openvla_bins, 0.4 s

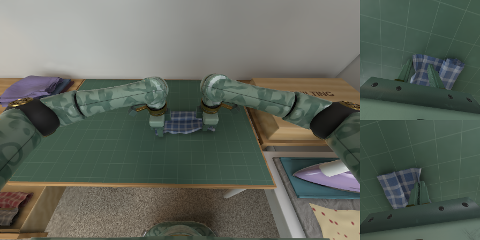R 105 31 565, 0 62 79, -1 79 -62, 2. L -79 39 569, 0 62 78, 1 -78 62, 40. Base. Head 0 52. Camera 1284, 0 -62 -78

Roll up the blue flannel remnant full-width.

128 128 128 128 128 128 4 128 128 128 129 128 128 47 128 128 128 128 128
